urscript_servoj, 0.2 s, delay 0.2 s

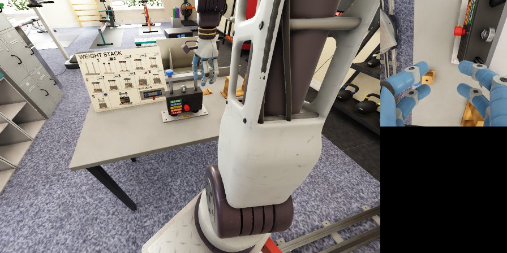R joints 35 10 110 0 61 -19, 673 -262 1042, -1 1 -100, 96 -27 -1, 40, tips 19 -28 147, 18 28 146, -18 28 147, -18 -28 146. Torso joints 356. Base. Head -41 46. Camera 292 138 1329, 53 -45 -72, -65 -76 0
servoj([0.6125, 0.1749, 1.9211, -0.0013, 1.0570, -0.3377])
rq_move(174)
set_thumb([0.019, -0.028, 0.147])
set_index([0.018, 0.028, 0.146])
set_middle([-0.018, 0.028, 0.147])
set_ring([-0.018, -0.028, 0.146])
set_torso([0.356])
set_base([0.000, 0.000, 0.0000])
set_head([-0.7070, 0.8045])

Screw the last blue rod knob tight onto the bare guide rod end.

servoj([0.8171, 0.1509, 2.0494, -0.0052, 0.9494, -1.2567])
set_thumb([0.019, -0.027, 0.147])
set_middle([-0.018, 0.027, 0.147])
set_base([0.000, 0.000, -0.0001])
